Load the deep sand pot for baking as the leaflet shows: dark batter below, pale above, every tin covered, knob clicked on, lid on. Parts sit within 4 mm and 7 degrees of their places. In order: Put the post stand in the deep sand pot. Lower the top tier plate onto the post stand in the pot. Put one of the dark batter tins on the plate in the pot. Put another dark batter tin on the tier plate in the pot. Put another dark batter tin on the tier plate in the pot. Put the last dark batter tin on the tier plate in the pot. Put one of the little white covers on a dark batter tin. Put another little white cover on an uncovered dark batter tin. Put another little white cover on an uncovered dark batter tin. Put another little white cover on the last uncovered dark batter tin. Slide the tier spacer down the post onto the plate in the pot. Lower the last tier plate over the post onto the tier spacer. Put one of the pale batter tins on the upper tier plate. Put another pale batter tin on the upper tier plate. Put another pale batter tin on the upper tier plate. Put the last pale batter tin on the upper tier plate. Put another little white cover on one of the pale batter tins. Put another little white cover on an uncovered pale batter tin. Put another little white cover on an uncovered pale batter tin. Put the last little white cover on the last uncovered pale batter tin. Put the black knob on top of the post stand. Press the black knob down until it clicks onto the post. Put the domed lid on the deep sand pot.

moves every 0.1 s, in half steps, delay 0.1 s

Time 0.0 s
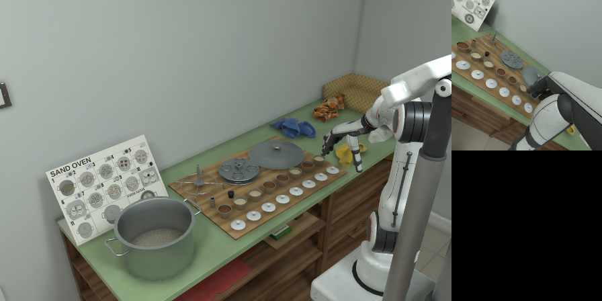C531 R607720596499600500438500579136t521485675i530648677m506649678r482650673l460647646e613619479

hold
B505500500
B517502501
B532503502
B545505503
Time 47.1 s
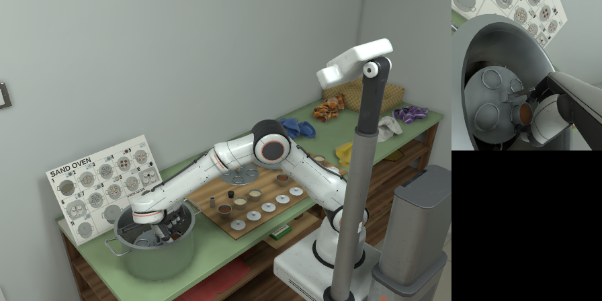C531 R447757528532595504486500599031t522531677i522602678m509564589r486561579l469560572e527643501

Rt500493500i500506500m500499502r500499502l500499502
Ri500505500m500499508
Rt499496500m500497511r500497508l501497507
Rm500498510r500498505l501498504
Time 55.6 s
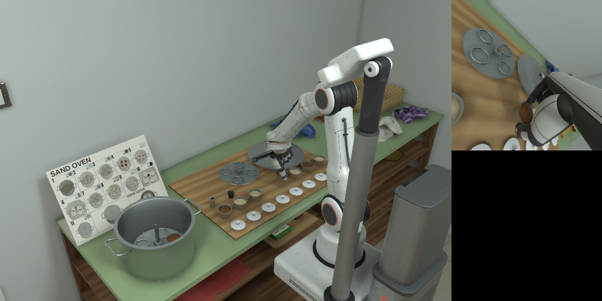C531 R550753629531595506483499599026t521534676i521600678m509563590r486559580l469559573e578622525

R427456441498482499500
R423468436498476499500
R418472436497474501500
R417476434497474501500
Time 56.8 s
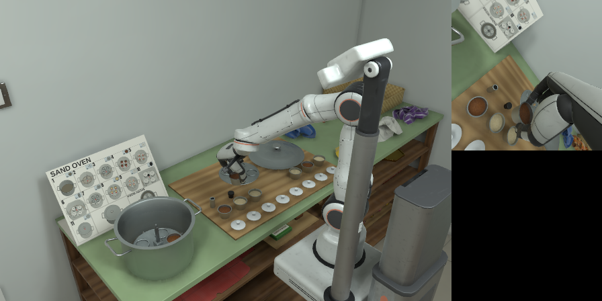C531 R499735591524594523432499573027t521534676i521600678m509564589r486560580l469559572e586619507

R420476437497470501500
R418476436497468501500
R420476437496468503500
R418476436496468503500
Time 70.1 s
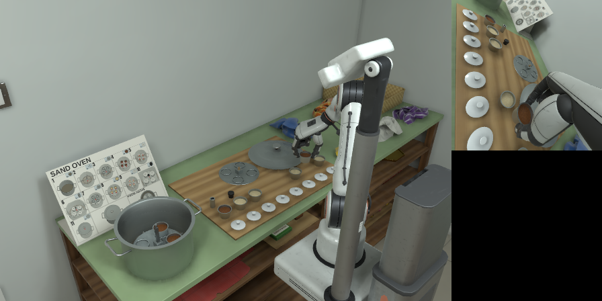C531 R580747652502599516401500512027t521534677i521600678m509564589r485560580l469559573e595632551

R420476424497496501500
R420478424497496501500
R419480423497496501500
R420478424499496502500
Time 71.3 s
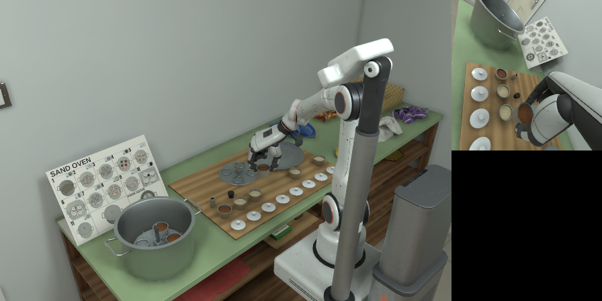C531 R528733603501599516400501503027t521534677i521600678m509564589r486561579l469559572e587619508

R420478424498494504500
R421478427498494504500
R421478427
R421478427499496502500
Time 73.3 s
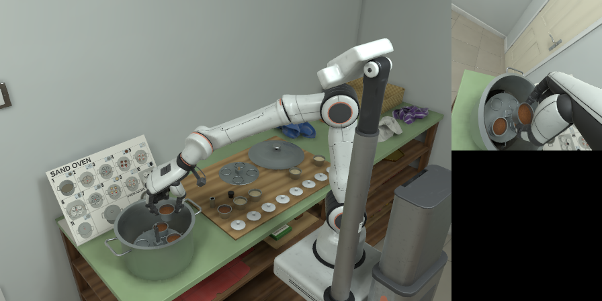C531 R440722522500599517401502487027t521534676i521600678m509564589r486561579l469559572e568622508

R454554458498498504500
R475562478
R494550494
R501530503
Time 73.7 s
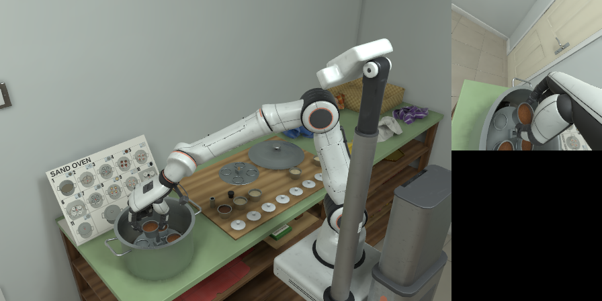C531 R431732514499599516401502486027t521534676i521600678m509564589r486561579l469559572e558624508

R503510504
hold
hold
hold
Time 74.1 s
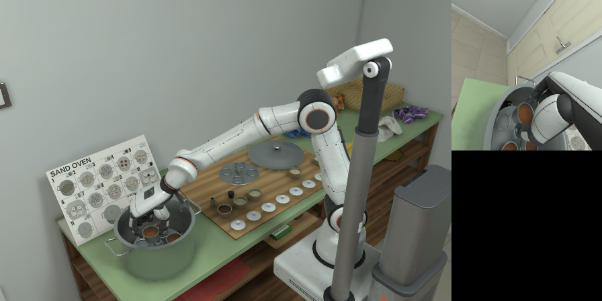C531 R431735514498599516401500486027t521534676i521600678m509564589r486561579l469559572e558624508

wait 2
R503498504
hold
R504498502
hold
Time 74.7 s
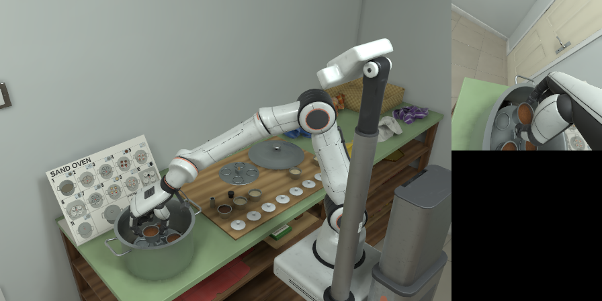C531 R432735514498599516401500486027t521534676i521600678m509564589r486561579l469559572e558624508

hold
R505516498499500502500
R508534498
R505554498499500502500
R503562499
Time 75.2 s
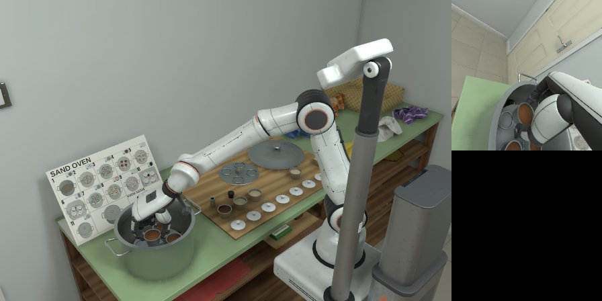C531 R432742514497599515401500486027t521534676i521600678m509564589r486561579l469559572e555625508

R502562501
R504554502
R503538499
R503522499
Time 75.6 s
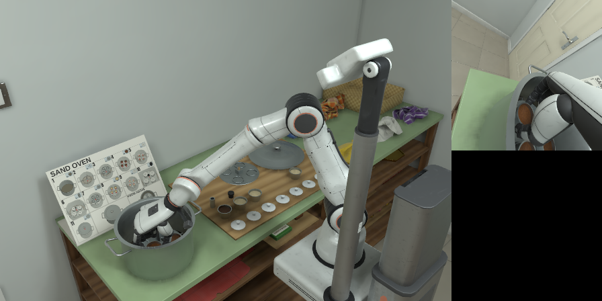C531 R432755514497599515401499486027t521534676i521600678m509564589r486561579l469559572e549628509

R500512500
R499506502t500508499i501492499
Rt500503500i500497500
Rt500499500i500501500
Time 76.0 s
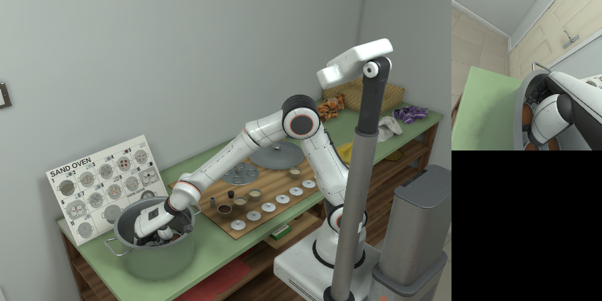C531 R432756514497599515401499486028t521533677i521601678m509564589r486561579l469559572e548629509

R503498499t500499500i500501500
Rt500498500i500502500
Rt500498500i500502500
Rt500493500i500506500m500499502r500499502l500499502
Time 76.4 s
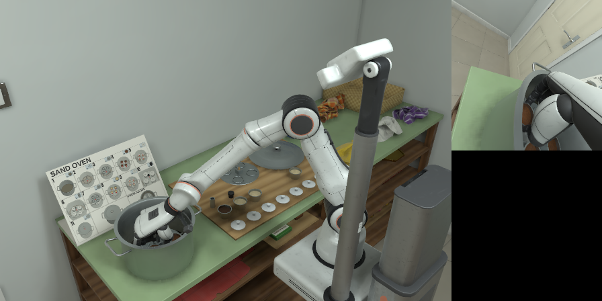C531 R432757514497599515401499486031t521531677i521603678m509564589r486561579l469559572e548629509

Ri500505500m500499508r500500505l500500504
Rm500497511r500498505l501497507
Rt501498500m500499510r500495506l501499504
Rm500500507r500497506l501497505
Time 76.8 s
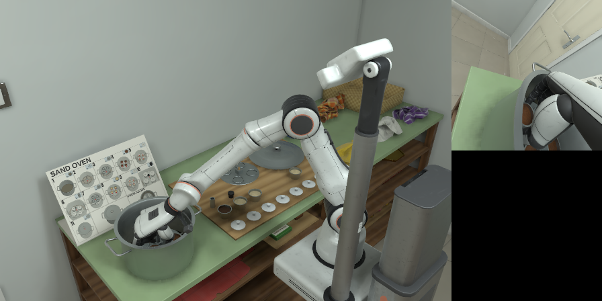C531 R432757514497599515401499486039t521525677i521608678m509561600r486558586l469557579e548629509

Rm500501504r500498505l501498504
Rm500500503l501498504
Rr500500503l501500503
hold
Rr500501502
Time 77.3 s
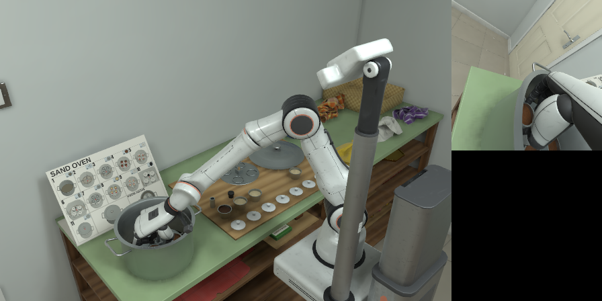C531 R432757514497599515401499486039t522524677i521609678m509562605r486557593l470555584e548629509

hold
R502494501
R502470501
R502442501
R502412501
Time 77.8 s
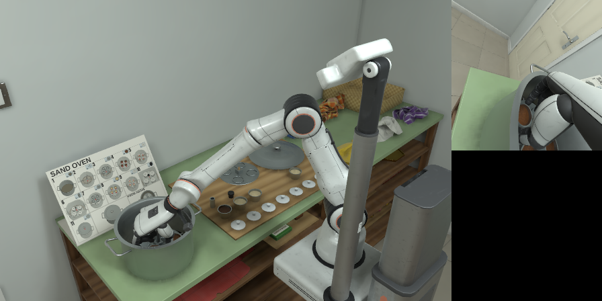C531 R432750514497599515401499486039t522524677i521609678m509562605r486557593l470555585e551627509

R504398502
R509392509
R521400520
R544432546
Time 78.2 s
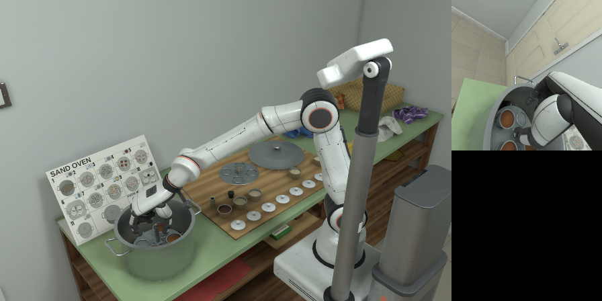C531 R434729516496599515401498486039t522524677i521609678m509562605r486557593l470555585e563623508

R567470570501500498500t500498500i500502500
R577494581t500496500i500503500
R580498583504500497500i500503500
R580500583t500498500
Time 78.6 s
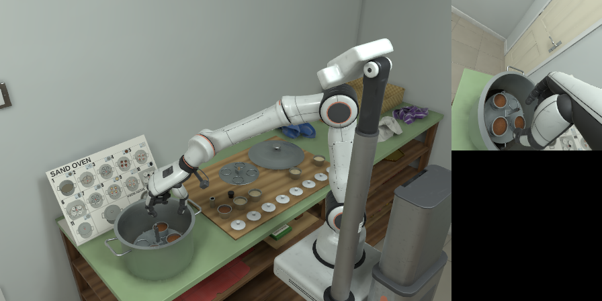C531 R448725532496599516401498485044t521521677i521611678m509562605r486557593l470555585e576620509

R582502584504500497500
R581506586505502498500
R580510583
R579518582505500496500
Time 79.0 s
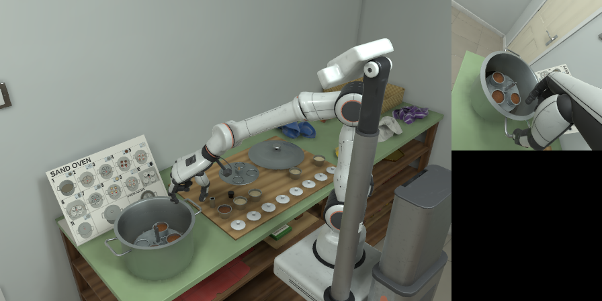C531 R467726552495598519401498486045t521521677i521612678m509562605r486557593l470555585e586619507

R577526581506500497500
R576538579
R574550573504500497500
R565562566504500497500
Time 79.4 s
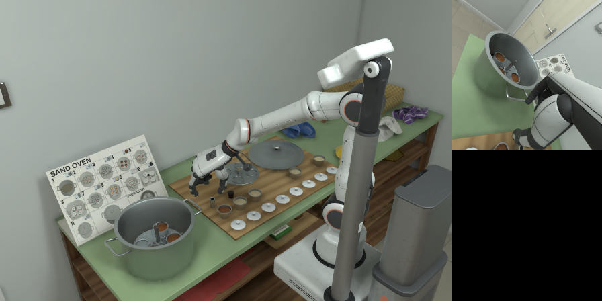C531 R481733566495598521401498485045t521521677i521612678m509562605r486557593l470555585e587619506

R556572557504502497500
R548576550504502497500
R545574544504500497500
R533562531504500497500
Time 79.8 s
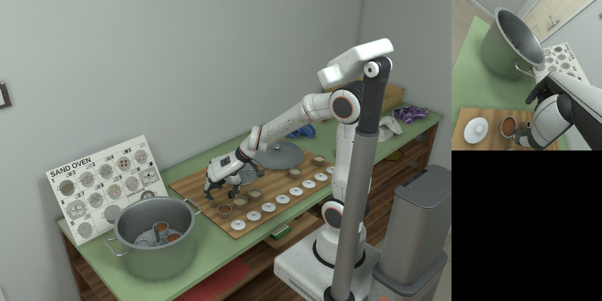C531 R492750578496597523401499485045t521521677i521612678m509562605r486557593l470555585e581620513

R520548517
R508528506
hold
R503498499
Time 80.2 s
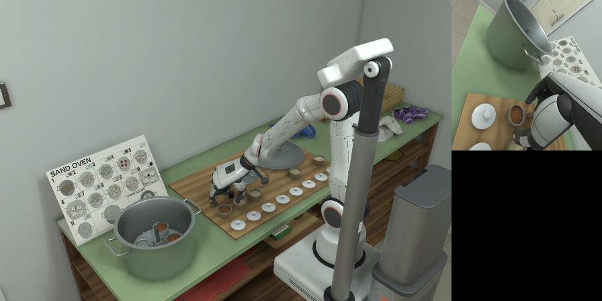C531 R494755580497597523401500486045t521521677i521612678m509562605r486557593l470555585e578621518

hold
hold
hold
R493508501500514500500
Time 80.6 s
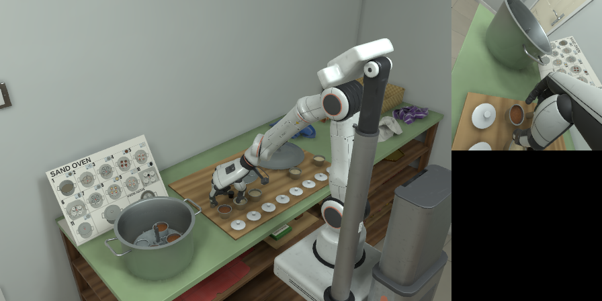C531 R494755580497597524401500486045t521521677i521612678m509562605r486557593l470555585e578621517

R487520502502524501500
R490536502502518501500
R496544500500508500500
R500540500
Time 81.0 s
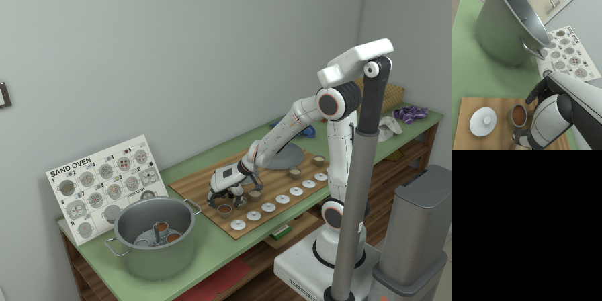C531 R492763580500597524400501498045t521521677i521612678m509562605r486557593l470555585e574622521

R502528501
R504512502
hold
hold
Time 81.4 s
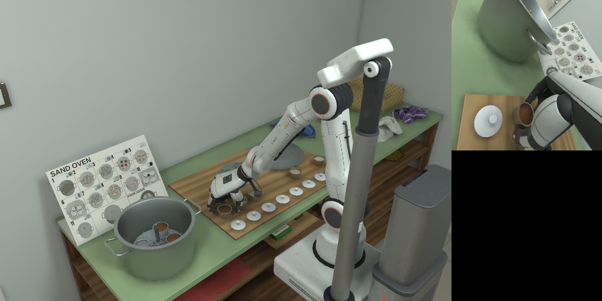C531 R492766580500597524400500498045t521521677i521612678m509562605r486557593l470555585e571623523

Rt500504500i500497500
Rt500510500i500491500
Rt500513500i500488500
Rt500512500i500488500
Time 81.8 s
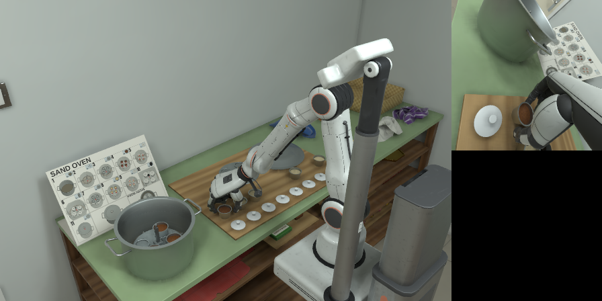C531 R492766580500597524400500498032t521530677i521604678m509562605r486557593l470555585e571623523

Rt500501500i500497500
Rt500504499i501495499m500500498r500500498l500500498
Rt501508498i502491498m500499495r500500496l501500496
Rt501510498i501490498r500500496
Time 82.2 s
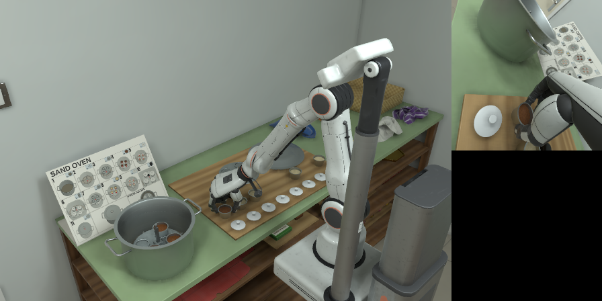C531 R492766580500597524400500498027t521533677i522600678m509561603r486557591l470555583e571623523

Rt501511498i501489498m500500495r500500496l501501496
Rm500500495r500500496l501501496
Ri501489498r500501496
Rm500500496r500501496l500501497
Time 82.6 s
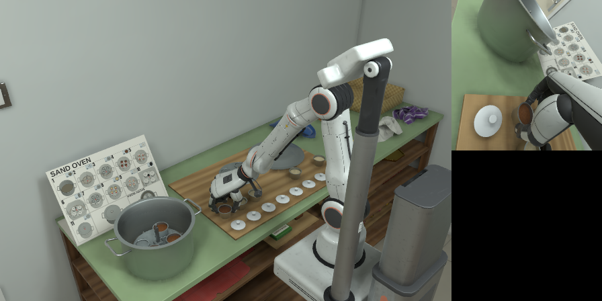C531 R492766580500597524400500498026t522533676i522600678m509561596r486557586l471556578e571623523

Rm500500496r500501496l500501497
hold
Rm500501496r499501497l500501497
R501498498
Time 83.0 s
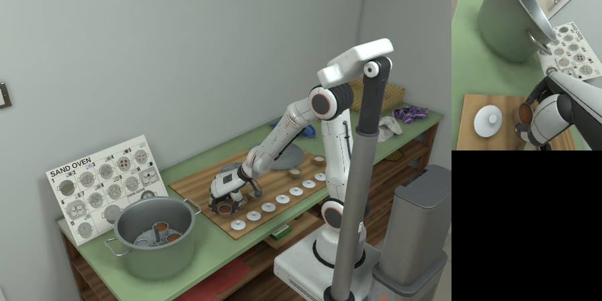C531 R492766580500597524400500498026t522533676i522600678m509561592r486558582l470558574e571623523

R499498497
Rm500502498r500502499l500501499
hold
hold
R503476499r499502499
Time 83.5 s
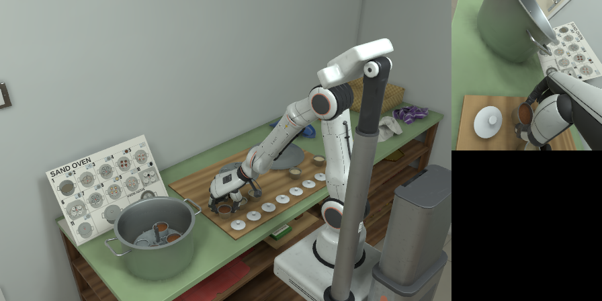C531 R492766580500597524400500498027t522533676i522600678m509564589r486560580l469559572e571623523

R501454498
R501440498
R496438498
R490436493500500500500
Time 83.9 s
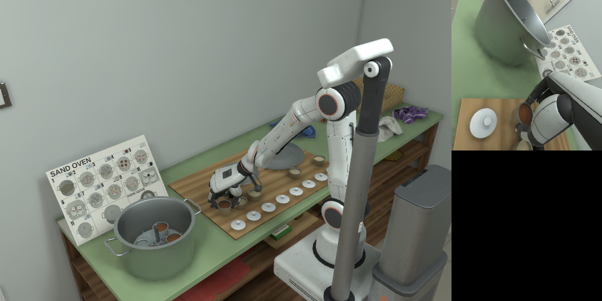C531 R492756580499597524400500498027t522533676i522600678m509564588r485561579l469559572e578620516

R482436488500498500500
R472430481500484500500
R466428475500472500500
R463430471498466499500
